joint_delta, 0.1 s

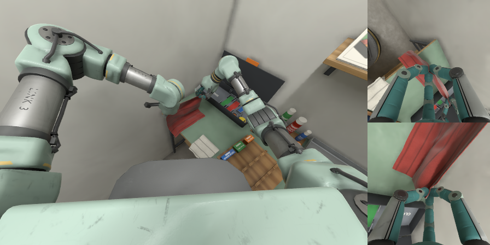R joints 53 17 -33 68 90 -107 19, 643 -125 955, 18 41 -89, 72 56 41, 0, tips 0 -8 143, 6 6 143, -5 5 142. L joints 99 11 -121 109 88 -86 -14, 518 54 980, 43 13 -89, 72 55 43, 0, tips 0 9 145, 5 -5 144, -5 -3 144. Torso joints 468. Base. Head -3 56. Camera 99 -5 1492, 55 -3 -83, -5 -100 0

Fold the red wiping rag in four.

R507470504433461547442519t500520487i476483479m522486481 L473514495472468516470526t500477485i474517476m526515477 B500500500
